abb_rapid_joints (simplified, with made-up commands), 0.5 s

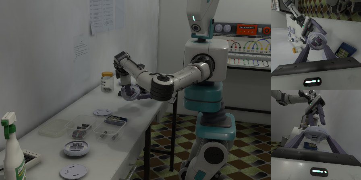R joints 26 33 -62 112 -12 6 -139, 414 108 123, 36 92 14, 91 -38 17, 102. L joints 78 68 -69 115 118 -66 61, 420 142 168, 7 -70 -71, -28 67 -69, 58. Torso joints 368. Base. Camera 0 1657 648, 23 -92 -30, -97 -25 2
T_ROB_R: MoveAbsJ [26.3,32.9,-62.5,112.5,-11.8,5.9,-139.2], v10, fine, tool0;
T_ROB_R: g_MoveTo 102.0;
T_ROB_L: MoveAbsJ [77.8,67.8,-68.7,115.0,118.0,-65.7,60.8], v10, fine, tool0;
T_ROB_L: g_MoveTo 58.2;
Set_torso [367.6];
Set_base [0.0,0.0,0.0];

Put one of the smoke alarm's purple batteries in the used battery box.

T_ROB_R: MoveAbsJ [25.9,32.7,-62.4,112.1,-11.9,6.3,-139.4], v10, fine, tool0;
T_ROB_R: g_MoveTo 92.0;
T_ROB_L: MoveAbsJ [84.9,58.6,-73.5,105.4,120.5,-79.0,94.1], v80, fine, tool0;
Set_torso [369.9];
Set_base [0.0,0.1,0.0];
